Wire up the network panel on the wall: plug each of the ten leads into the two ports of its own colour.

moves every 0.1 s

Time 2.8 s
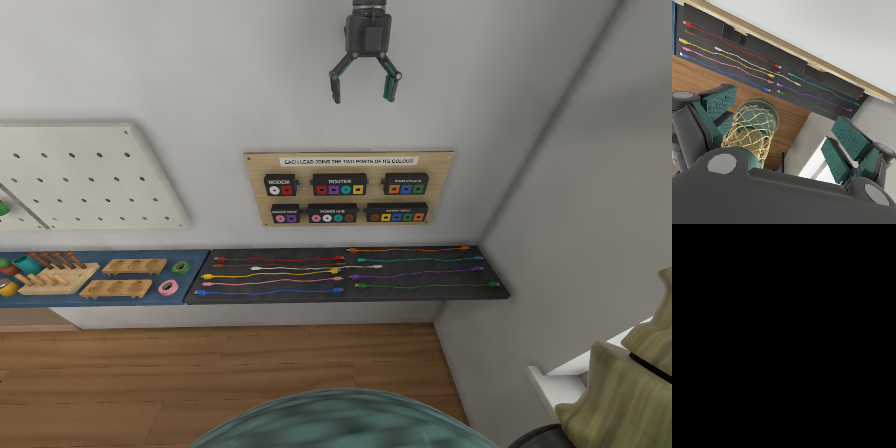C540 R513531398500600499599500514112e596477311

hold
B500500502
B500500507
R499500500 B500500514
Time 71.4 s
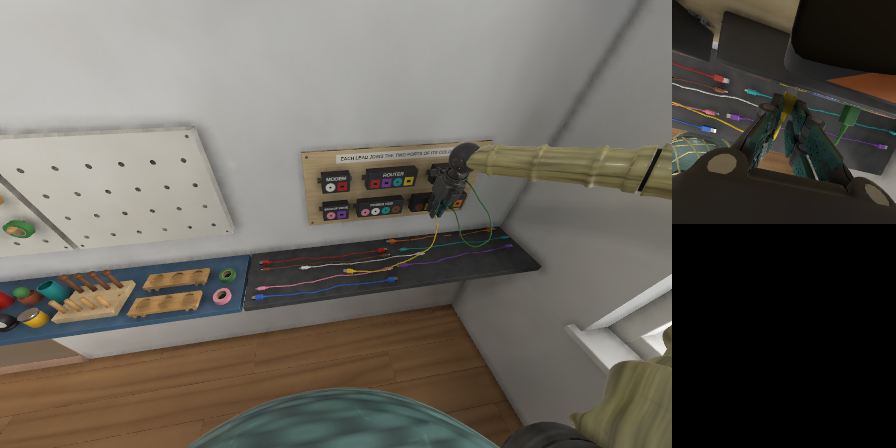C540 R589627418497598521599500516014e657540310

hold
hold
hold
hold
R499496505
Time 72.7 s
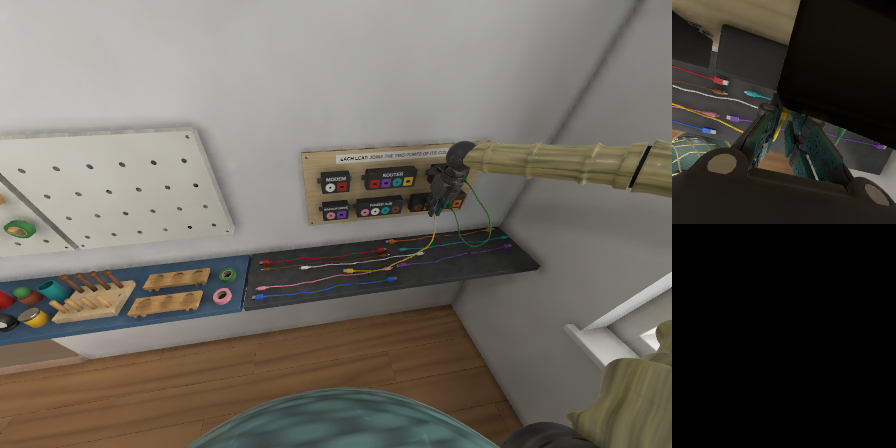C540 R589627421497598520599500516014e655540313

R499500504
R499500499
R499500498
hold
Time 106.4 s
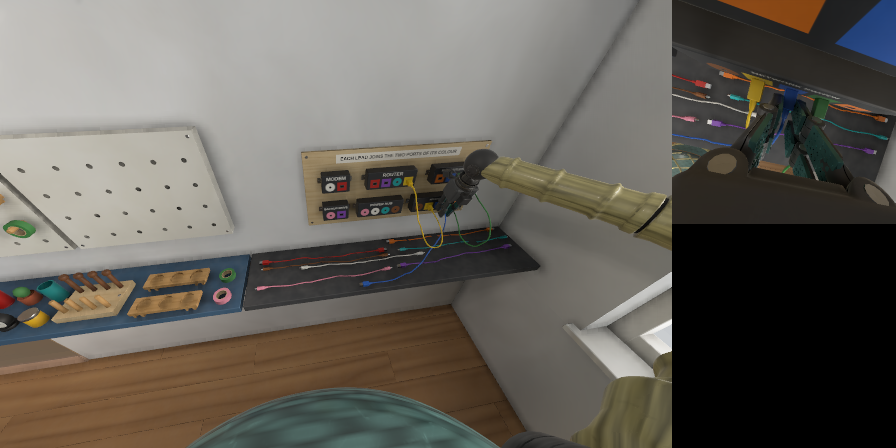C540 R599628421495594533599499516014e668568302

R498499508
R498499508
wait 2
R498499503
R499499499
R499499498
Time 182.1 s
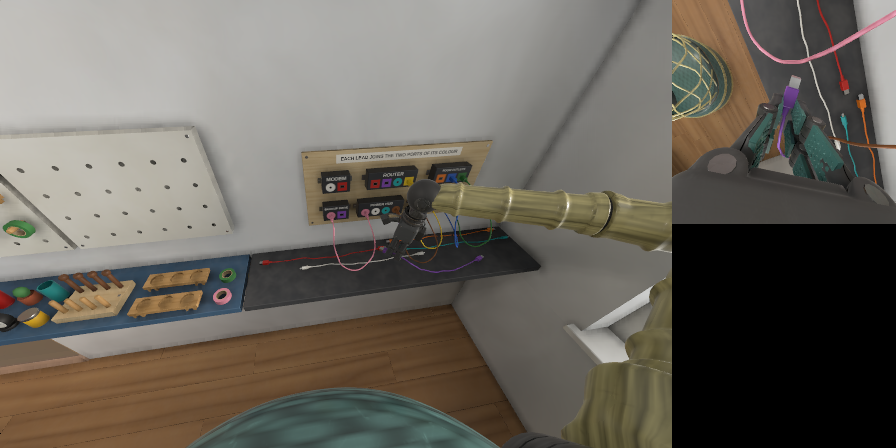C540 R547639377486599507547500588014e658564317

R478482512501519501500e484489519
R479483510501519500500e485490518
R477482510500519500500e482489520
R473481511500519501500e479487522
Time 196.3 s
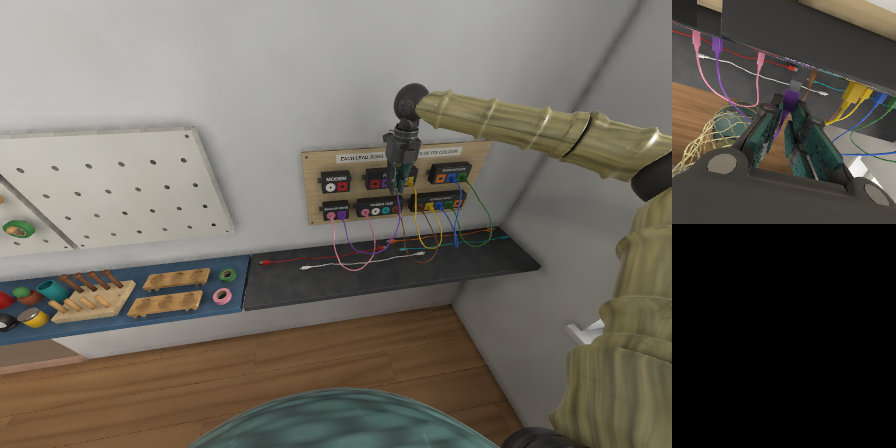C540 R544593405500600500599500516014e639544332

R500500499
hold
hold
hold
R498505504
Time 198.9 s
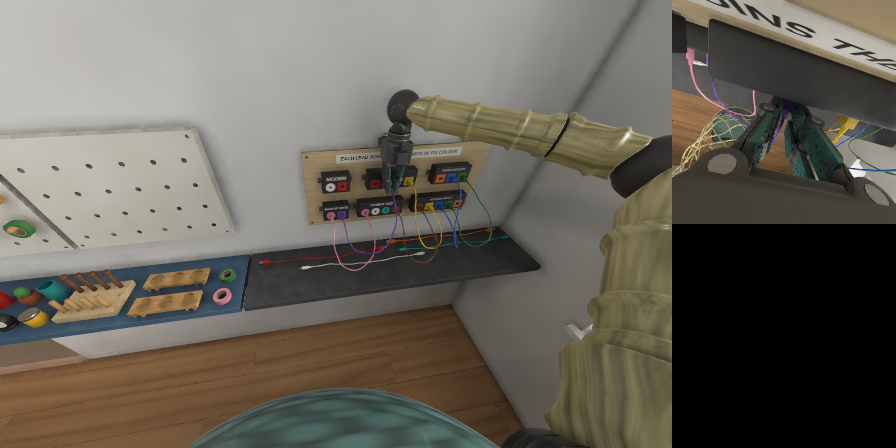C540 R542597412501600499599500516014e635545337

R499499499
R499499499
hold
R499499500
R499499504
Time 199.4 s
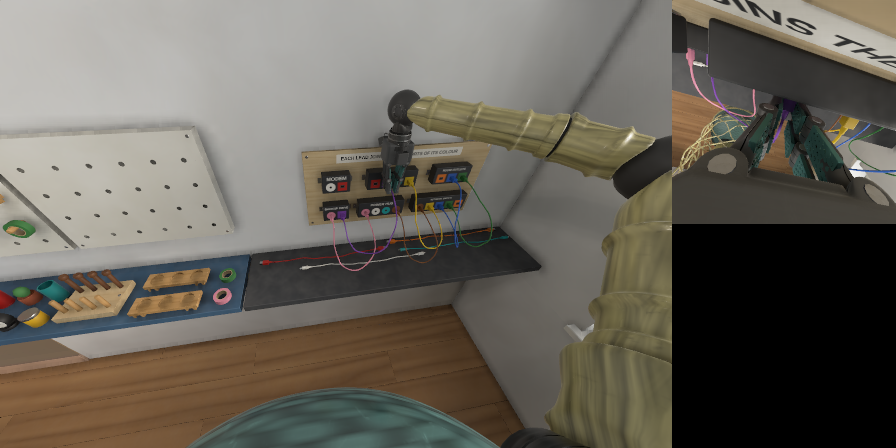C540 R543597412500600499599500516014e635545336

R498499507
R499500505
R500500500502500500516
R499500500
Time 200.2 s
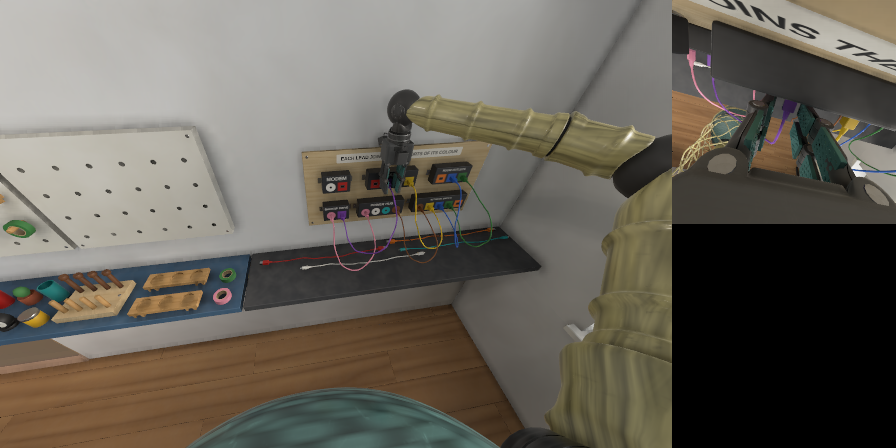C540 R542597412500600500599500517030e635544336

hold
hold
hold
R499490496e501499499
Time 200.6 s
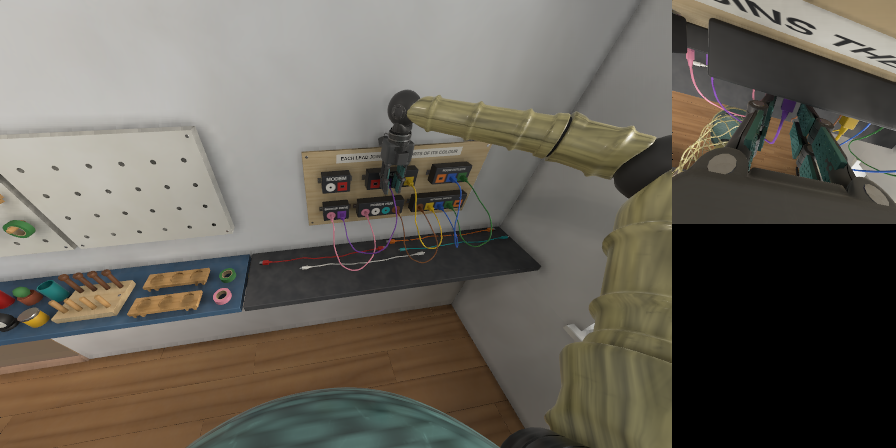C540 R543597412500600500599500517030e635544336

R499481490500501500500e503496496
R496481481500506501500e506494492
R493486472500512502500e509494489
R490493464500516502500e512496487
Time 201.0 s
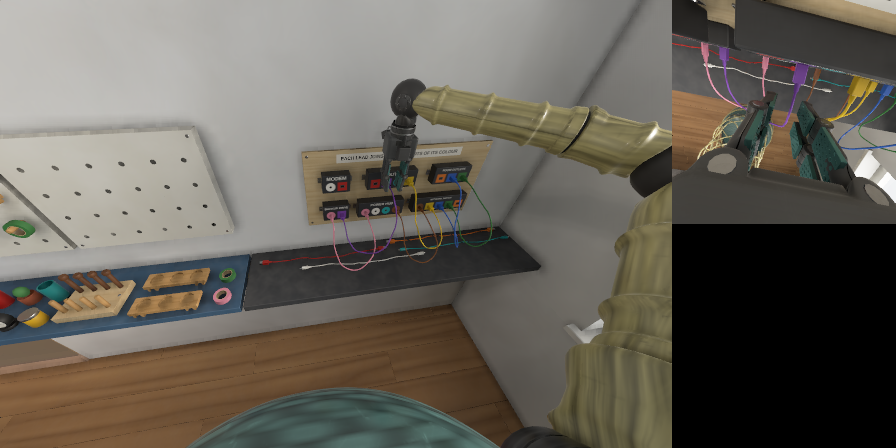C540 R541590403499600500600501504030e638542333

R488498459500518503500e513497486
R489508457500518503500e515503486
R493518458500518503500e516507486
R497527465499519503500e516511487
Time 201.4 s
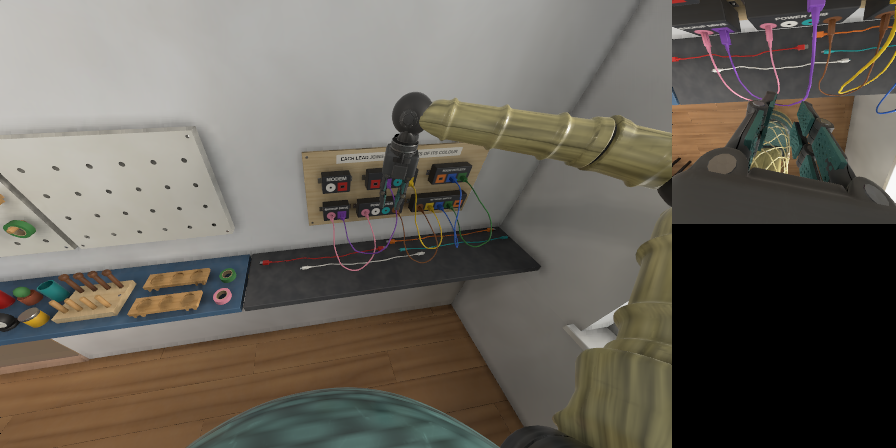C540 R537595385495600502597505477030e644543327

R499533471499519503500e515513488
R501536477500518502500e513514490
R502537480500518501500e513513491
R504538482501519501500e511514492
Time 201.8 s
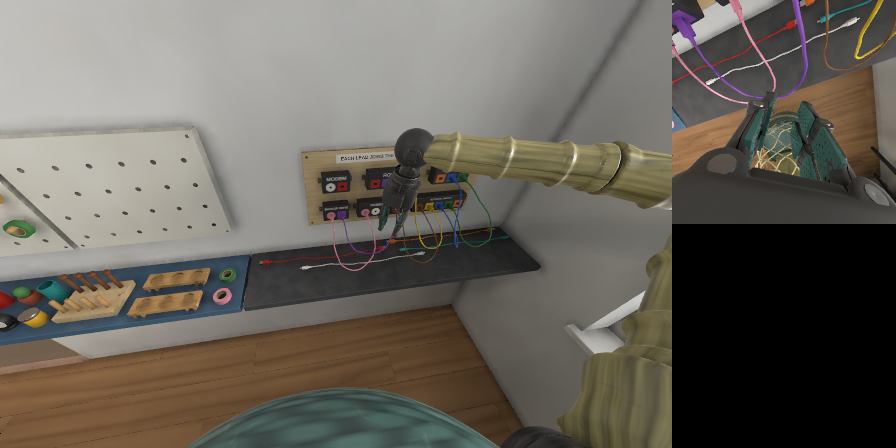C540 R538610375494600504587508451030e650548323

R505543482501519501500e511517492
R506547483501519502500e511519492
R507550484500519502500e510520493
R507550487501519501500e508519495
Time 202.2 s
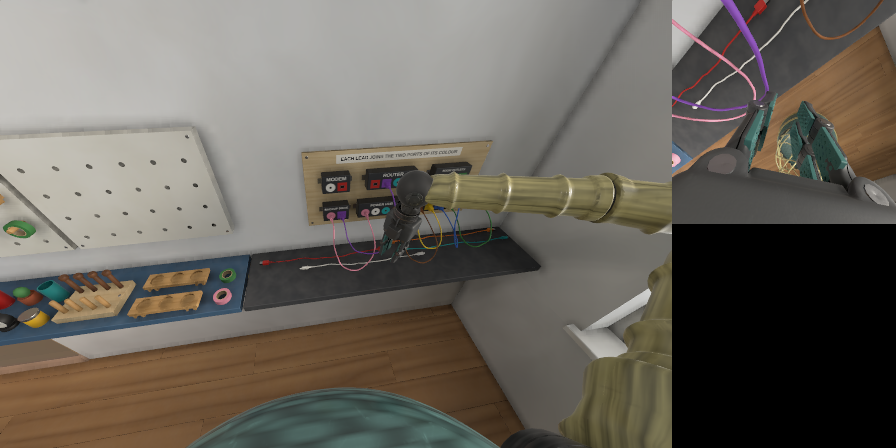C540 R541629369494600507571510431030e655556319

R506548492501519501500e505519498
R505544498501518501500e501517502
R505540503501518501500e499515504
R503536510501519501500e497513507
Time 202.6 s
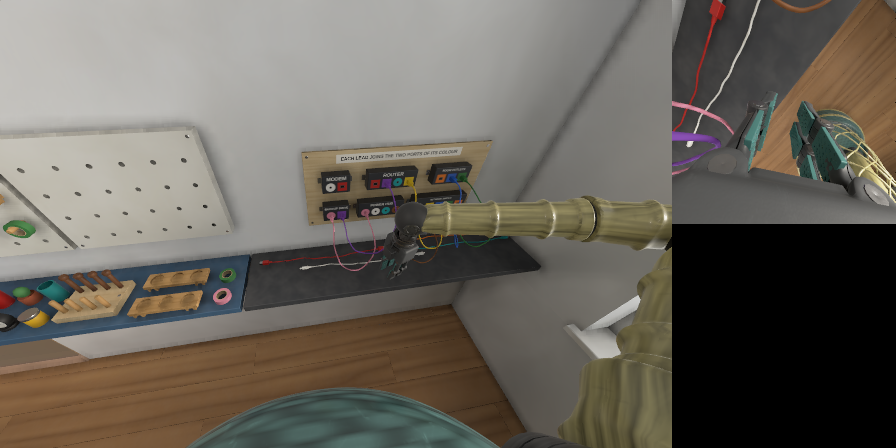C540 R543650368495599511546512412030e655564320

R502532517501518501503
R501531529502514501500
R500529540503509501504
R500522548503507501500e486510518
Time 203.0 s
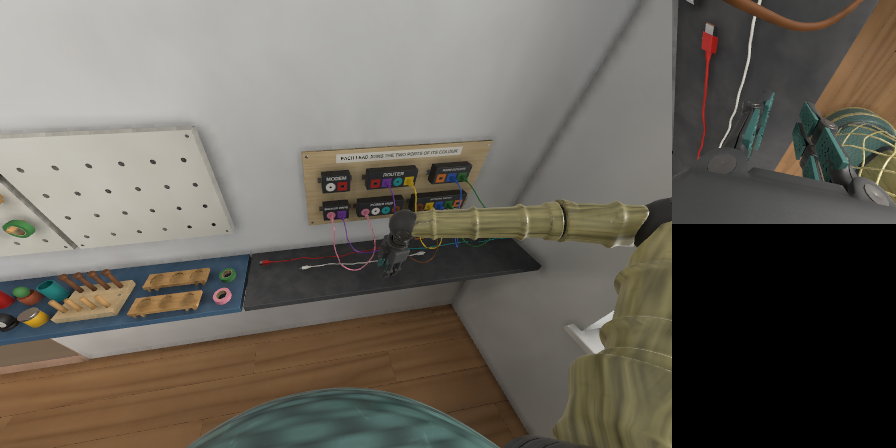C540 R544663382496599514528514405037e651567326

R498515552503506501500
R497509554503505501500
R496504552503504501503
R496500541503502500500e485502515
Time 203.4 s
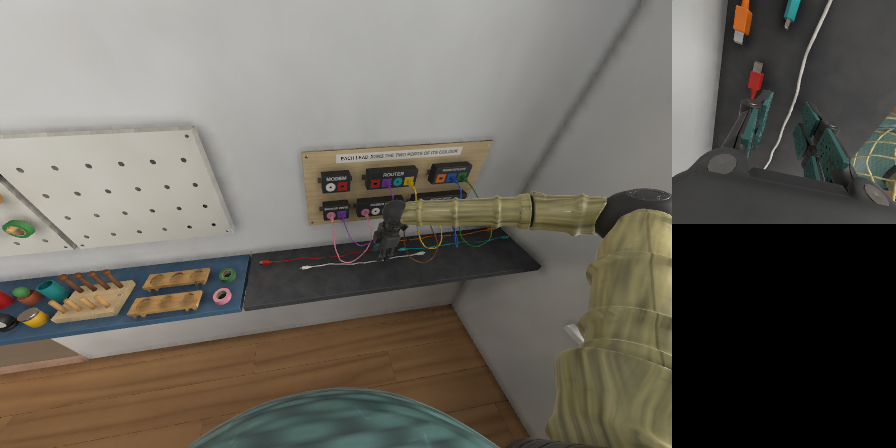C540 R543668404496598517521518404040e643569335

R497498529503501500500
R499498515
hold
R498499500
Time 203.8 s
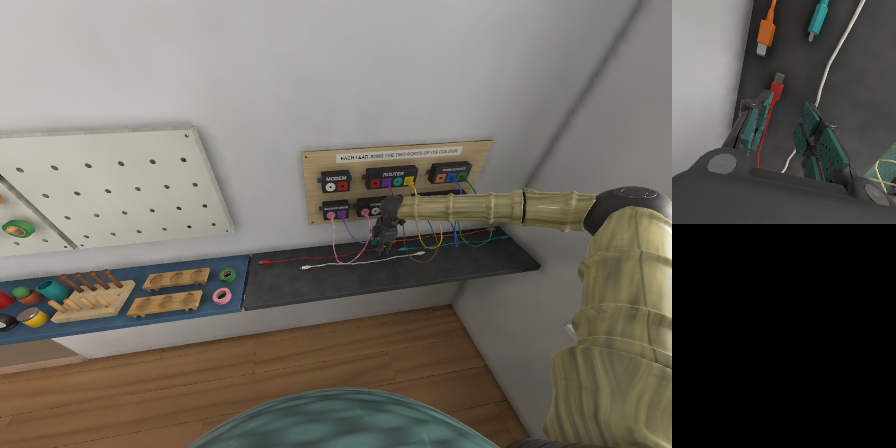C540 R542667410496598519520520404040e640569338

R498499500500500500500
hold
R501499500
hold
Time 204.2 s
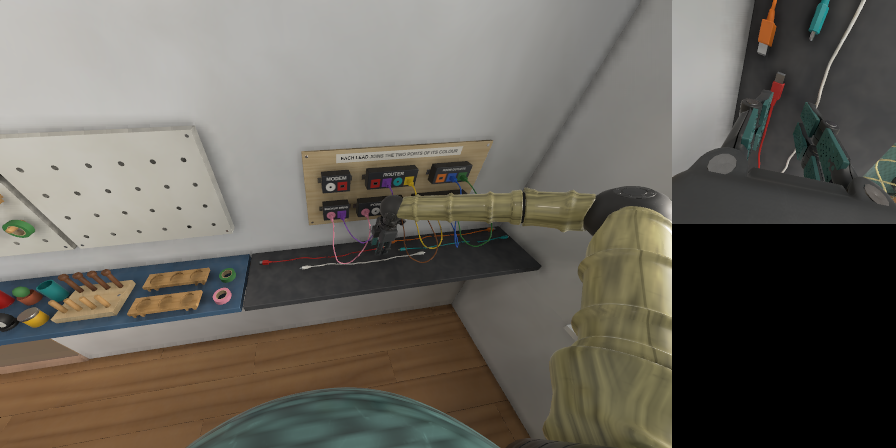C540 R542667410496598519520520404040e640569338

hold
hold
hold
R498503505500501500492
R497507510500501500484
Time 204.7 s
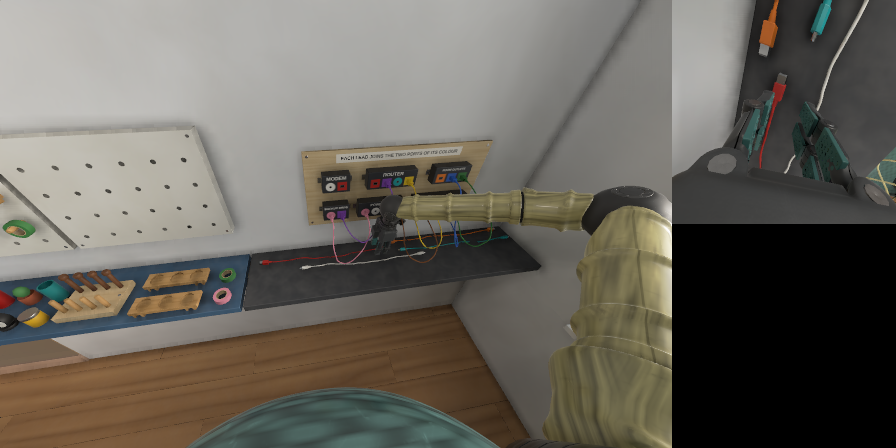C540 R542668411496598519519520404028e639569339

R496511512
R497513512
R498512509
R499511504
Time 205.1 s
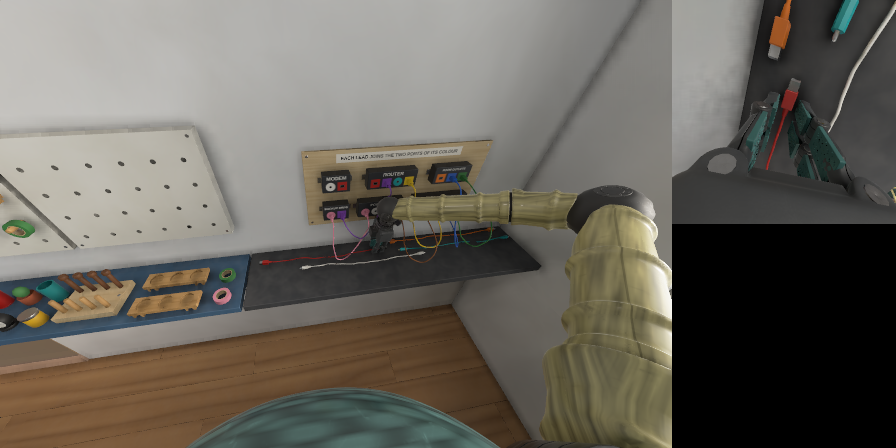C540 R541673416496598519519519404024e635571342

R499507501
Re499504501
hold
hold
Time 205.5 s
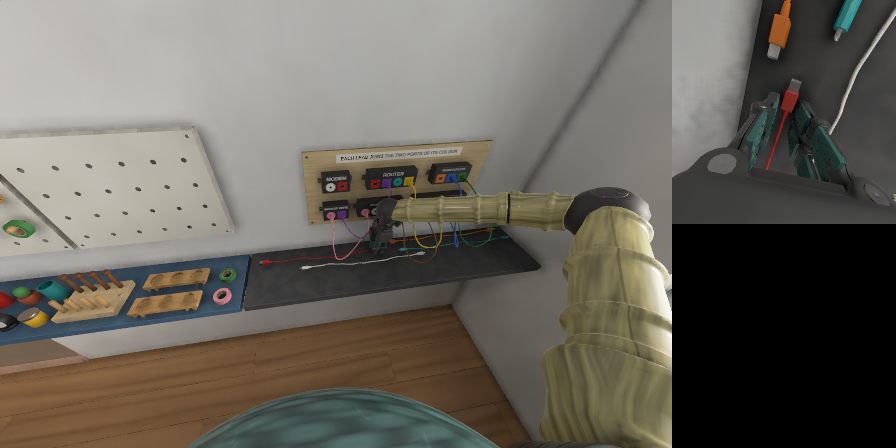C540 R541674416497598519519519404024e635572342

hold
R499502500500501500476
hold
hold
R500501500
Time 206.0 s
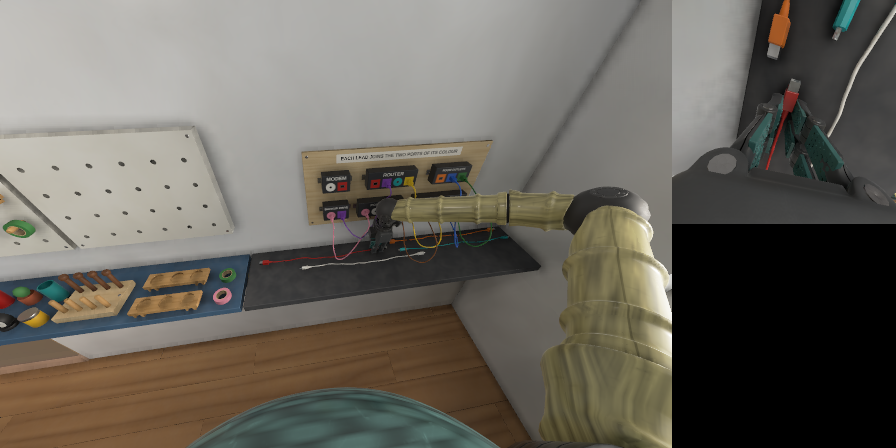C540 R541674416497598519518519404014e635572343

hold
hold
R501492496
R502483490
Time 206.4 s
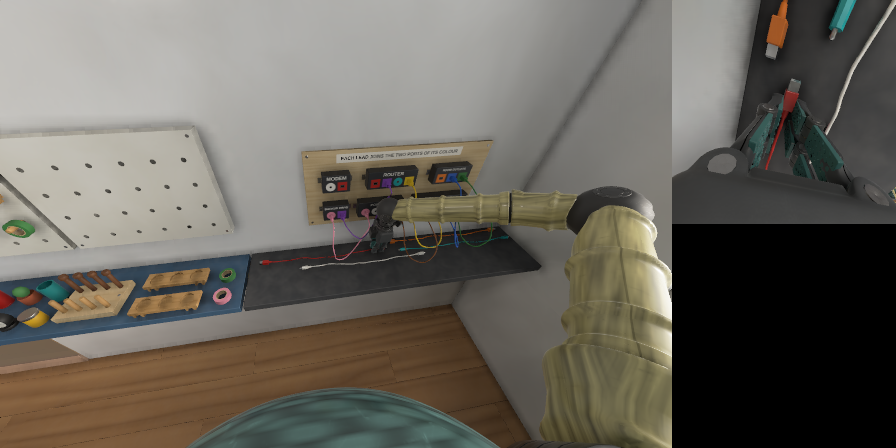C540 R541672414497598519518520404014e635572342

R502477482500498500500
R502479474499497500500e515494486
R503485463499494500500e520497481
R505493452498492499500e521499479
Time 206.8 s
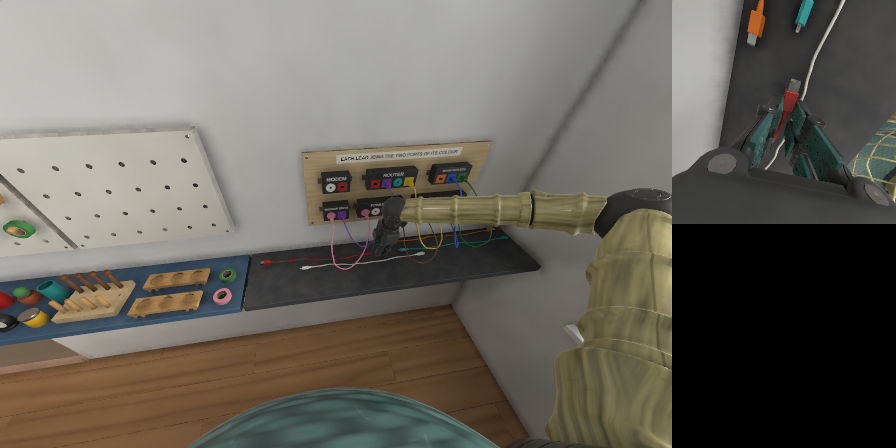C540 R543665401495598519525519405014e643569335

R505496446498491499500e522500477
R504496444497490499500e521500477
R504492445497489499500e521498476
R505487448497488499500e520498475
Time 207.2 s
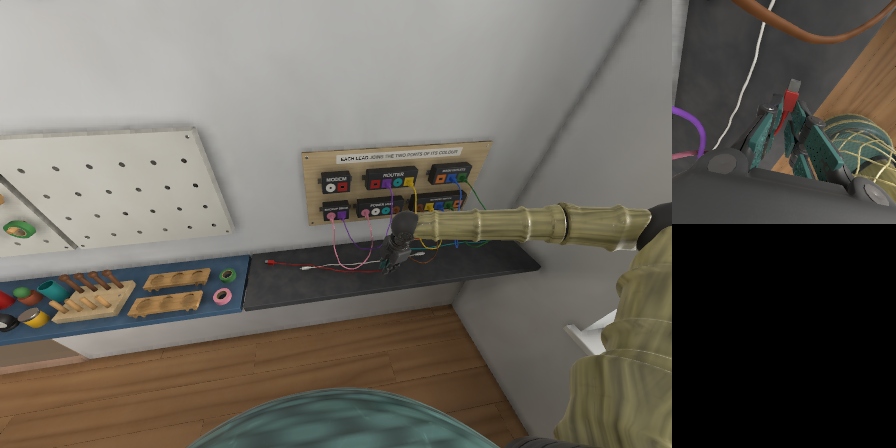C540 R545662378494599515539516409014e652569325

R505480458497486499500
R503473468497484498500
R502469481497483498500
R501469491498481498500
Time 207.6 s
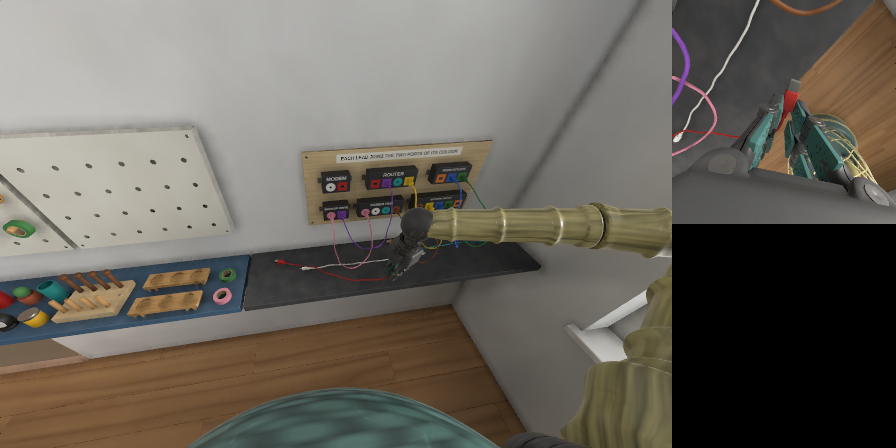C540 R546650366493599510560513421014e658565317

R500467499498481499500
R500465505499481498500e500491498
R500461511499481498500
R499460513499481498500
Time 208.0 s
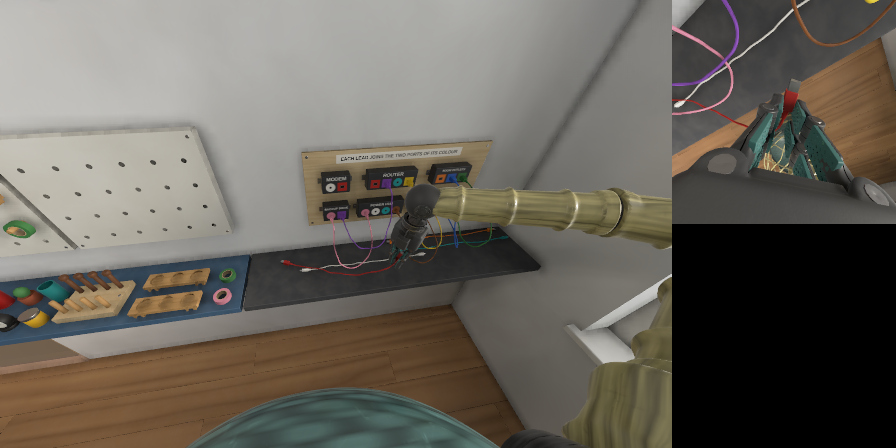C540 R547635369492599507580510441014e659561315

R498460515499481499500
R497462515499482498500
R497464515499482498500e492489508
R496466515499482498500
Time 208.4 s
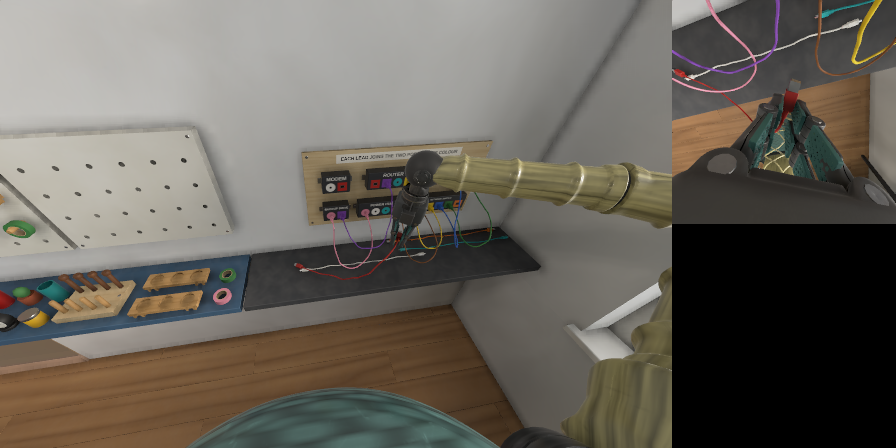C540 R546618375493600503594507466014e656554317

R494462519499481498500
R491458523500482497500
R487460524500482497500e479481519
R485464524500482497500e477483520
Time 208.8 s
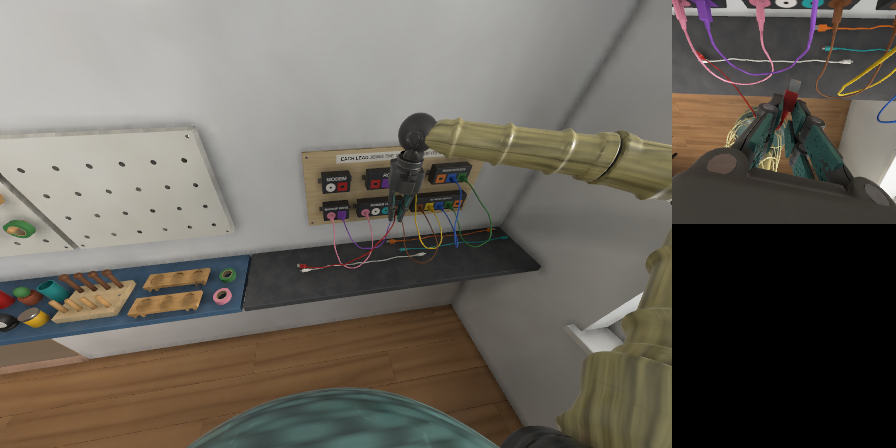C540 R542603384496600501599504490014e649546323

R485468526500482497500e476483520
R486473526500483497500e477486519
R488481526500488498500e479489517
R491490526501493499500e482494515
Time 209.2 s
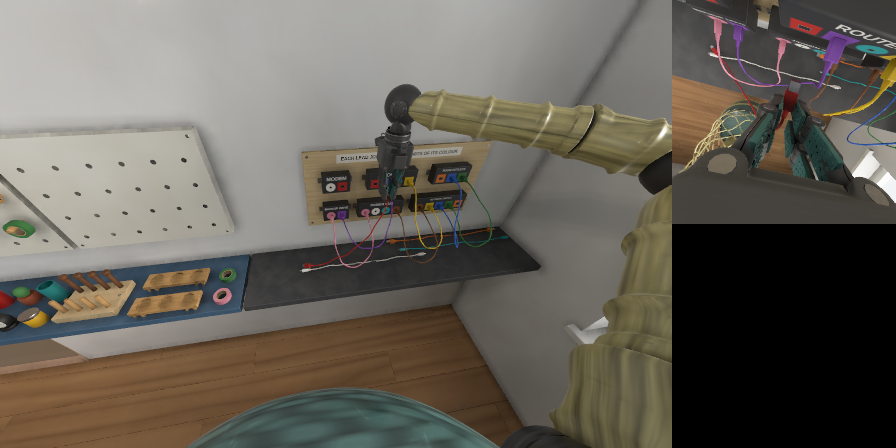C540 R536591395499600499599501513014e638540332

R494497525e486498512
R496501521e489500510
R498502512
hold
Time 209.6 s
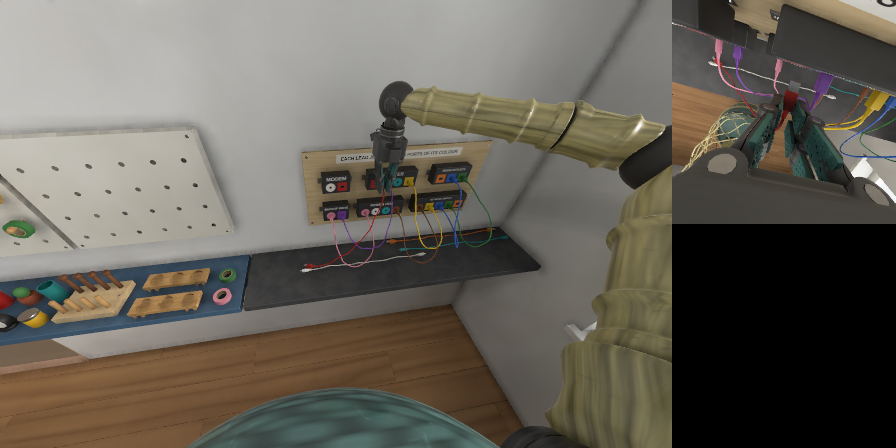C540 R534591404499600500599501516014e634539336

hold
hold
hold
R498506504500500499500
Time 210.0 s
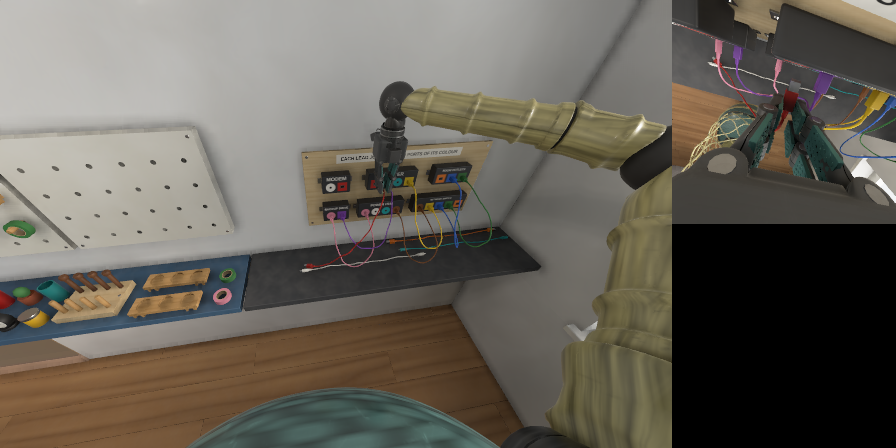C540 R534591404499600500599500516014e634539336

R497512508
R496514511500500499500
R496512510
R497507505
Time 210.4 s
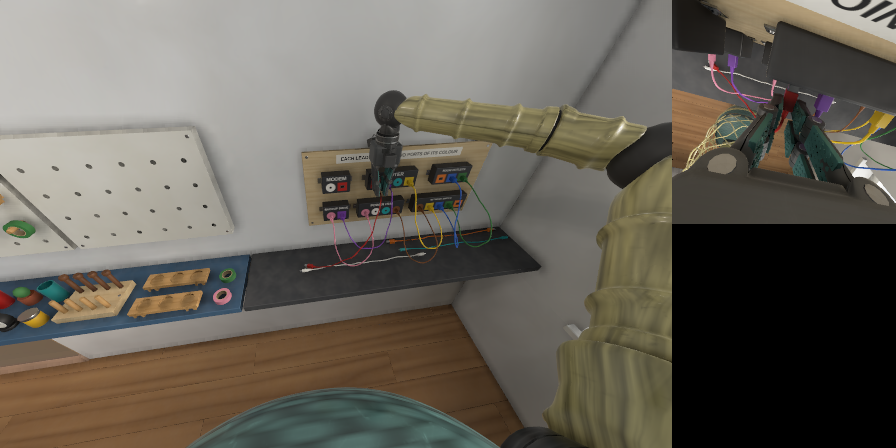C540 R533597408501600500599499516014e631540338

hold
R500501501
hold
R499501501
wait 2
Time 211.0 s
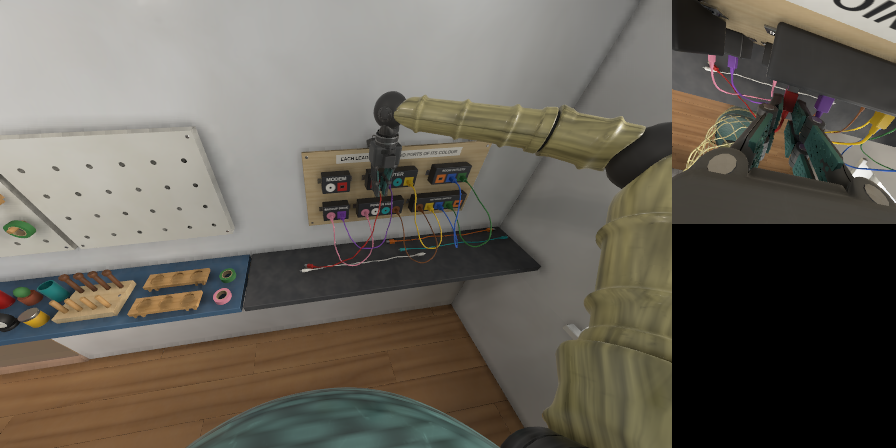C540 R533597408501600500599499516014e631540339

R499503503
R499505504
hold
R498505504
hold
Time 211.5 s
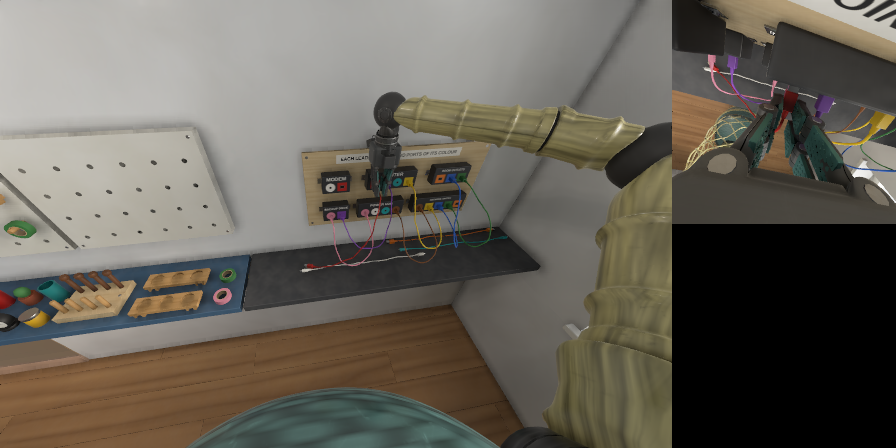C540 R533597408501600501599499516014e630540339

hold
R498502506
R498500507
hold
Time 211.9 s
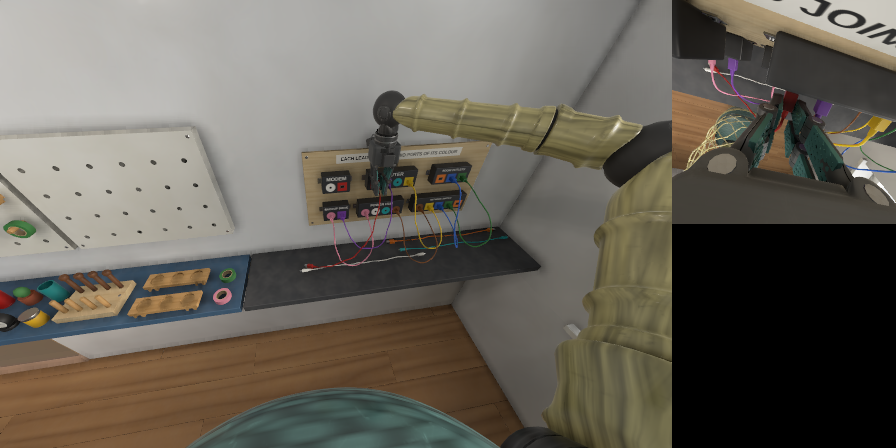C540 R533597409501600500599499516014e630540339

hold
R500501502e500504501
hold
hold
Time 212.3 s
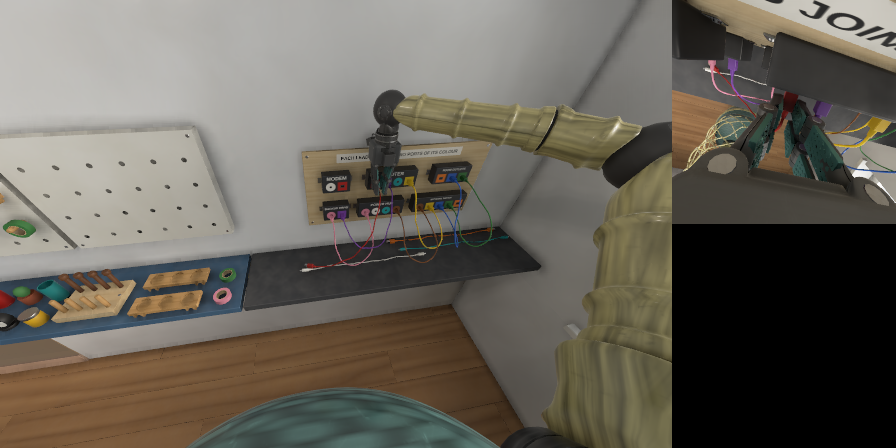C540 R533596409501600500599499516014e630541340

hold
R499500506
R498499509
R498499513
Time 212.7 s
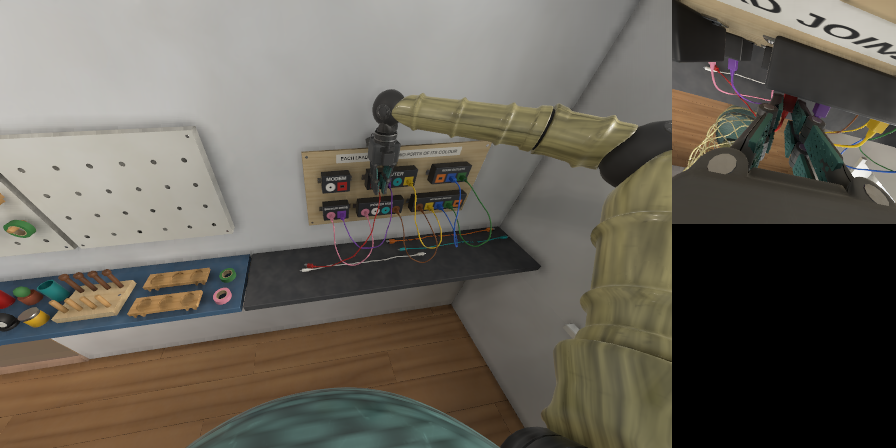C540 R532596410501600498599499516014e629540341

R497499514
R497501512
R497503510
hold
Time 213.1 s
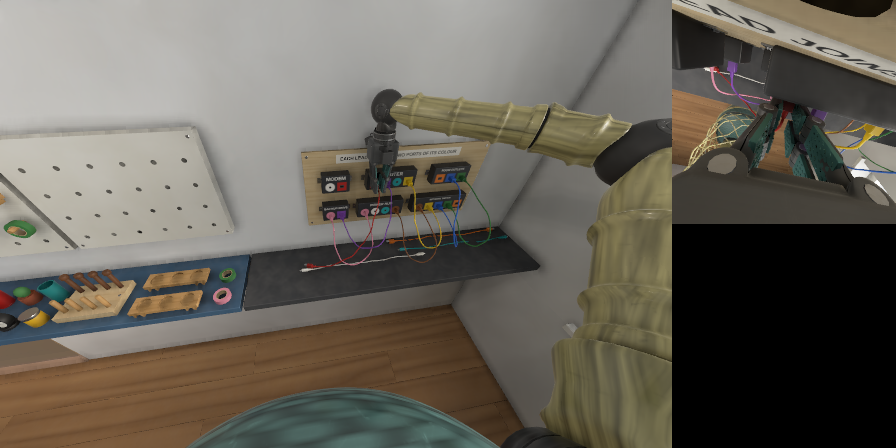C539 R532596412501600497599499516014e627540342

R497502510
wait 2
R498501504
R499501499
R499500498
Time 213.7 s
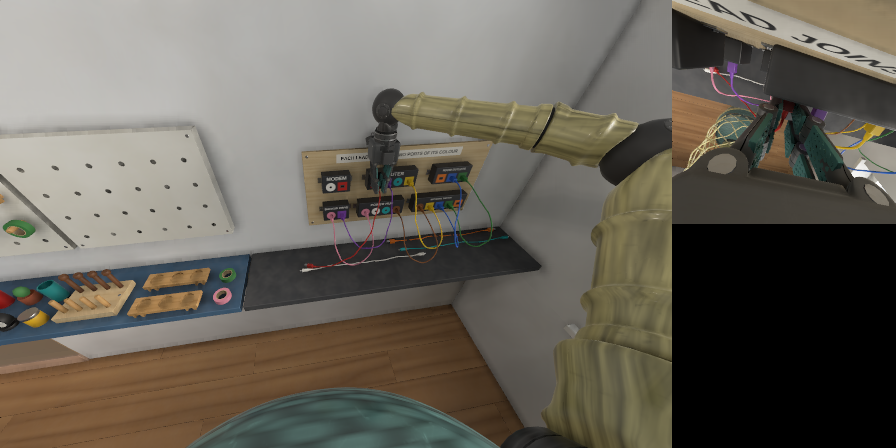C540 R533596411501600499599499516014e628539340

R499500498
Re502504500
R499500499
hold
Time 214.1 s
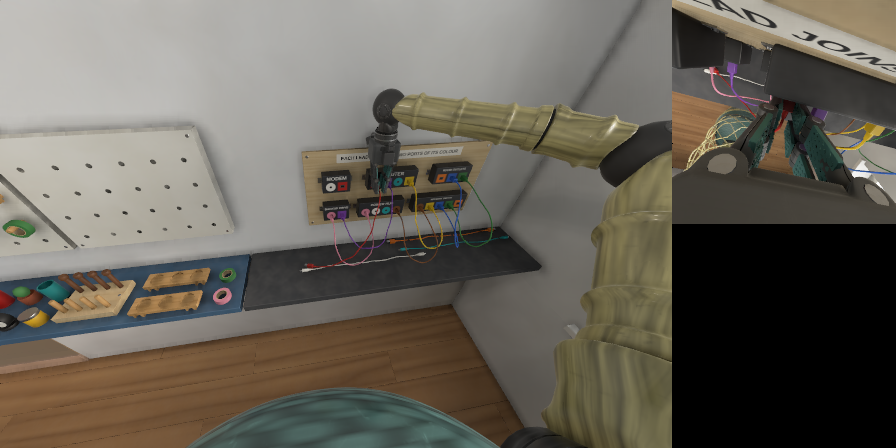C540 R533596411501600500599499516014e629540340

hold
R499500502
R498500505
R499500503
R499500500501500500516
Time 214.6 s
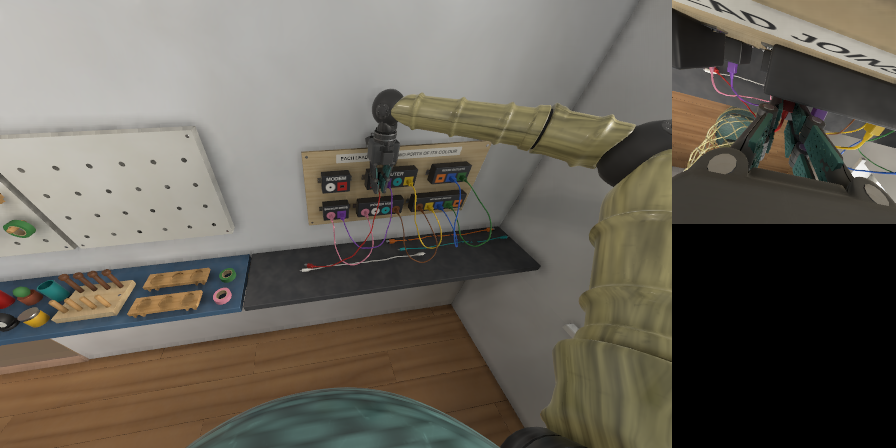C540 R532596411501600499599499516014e629540341

hold
R499500499
hold
R500499499
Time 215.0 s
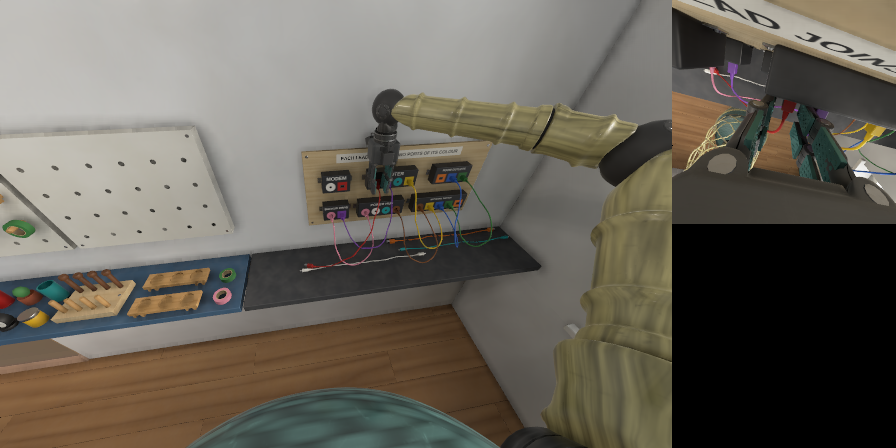C540 R532596411501600500599499516030e629540340

hold
hold
hold
R499490496
